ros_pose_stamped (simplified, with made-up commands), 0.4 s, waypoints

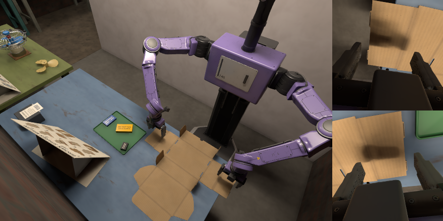R 497 -234 50, 0 5 -100, 1 -100 -5, 94. L 491 240 50, 0 -4 -100, 1 -100 4, 94. Base. Camera 983 193 1017, -51 -38 -77, -62 79 2
right_pose: {position: {x: 0.4966, y: -0.2341, z: 0.0496}, orientation: {x: -1.000, y: -0.005, z: -0.001, w: 0.023}}
right_gripper: {position: 0.0939}
left_pose: {position: {x: 0.4914, y: 0.2399, z: 0.0502}, orientation: {x: 1.000, y: 0.007, z: -0.002, w: 0.021}}
left_gripper: {position: 0.0940}
base: {forward: 0.0000, left: 0.0000, turn_left: 0.000}

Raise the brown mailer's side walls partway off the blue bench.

right_pose: {position: {x: 0.5018, y: -0.2319, z: 0.0160}, orientation: {x: -1.000, y: -0.005, z: -0.002, w: 0.023}}
left_pose: {position: {x: 0.4979, y: 0.2385, z: 0.0161}, orientation: {x: 1.000, y: 0.007, z: -0.002, w: 0.021}}
